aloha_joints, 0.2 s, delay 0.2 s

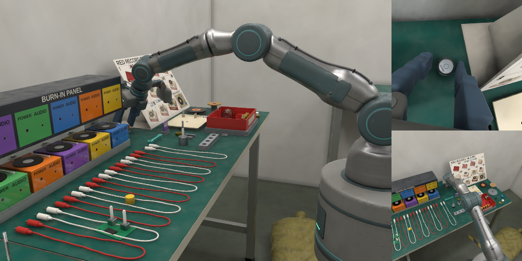R joints 8 56 54 -19 43 -147, 860 -168 38, 44 -28 -85, -50 -86 3, 50. Torso joints 18. Base. Camera 272 995 382, 26 -92 -29, -96 -27 -1
[0.134, 0.971, 0.941, -0.334, 0.745, -2.565, 0.56, 0.018, 0.000, 0.000, 0.000]

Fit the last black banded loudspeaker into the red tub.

[0.131, 0.986, 0.952, -0.346, 0.721, -2.548, 0.56, 0.018, 0.000, 0.000, 0.000]
